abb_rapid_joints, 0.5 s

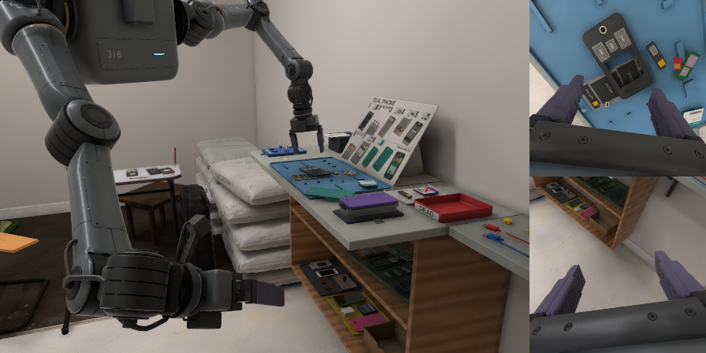R joints 47 3 79 28 -62 -97 86, 592 -242 60, 14 84 -52, 92 8 37, 94. L joints 30 105 -74 114 -40 -11 23, 252 576 97, 12 10 -99, 96 24 14, 86. Torso joints 536. Base. Camera 918 -653 412, -55 78 -28, 82 57 -3
T_ROB_R: MoveAbsJ [46.6,2.8,78.8,28.4,-62.1,-97.3,85.8], vmax, fine, tool0;
T_ROB_R: g_MoveTo 94.0;
T_ROB_L: MoveAbsJ [30.0,104.6,-74.2,114.1,-39.5,-11.0,23.3], vmax, fine, tool0;
T_ROB_L: g_MoveTo 86.5;
Set_torso [536.3];
Set_base [0.0,0.0,0.0];

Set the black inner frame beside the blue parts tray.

T_ROB_R: MoveAbsJ [46.6,2.8,78.8,28.4,-62.1,-97.3,85.7], vmax, fine, tool0;
T_ROB_L: MoveAbsJ [30.2,96.0,-74.5,98.2,-45.3,-1.0,52.0], vmax, fine, tool0;
Set_base [0.1,0.0,0.0];
